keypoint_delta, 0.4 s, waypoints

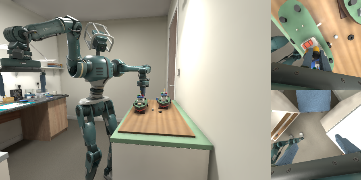R -436 65 480, 0 100 0, -62 0 -79, 110. L 65 184 1080, -1 100 0, 61 0 -79, 19. Base. Camera 330, 0 13 99, 100 0 0

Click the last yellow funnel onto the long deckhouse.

R500500500 L502505500488500516511500485 B500500500
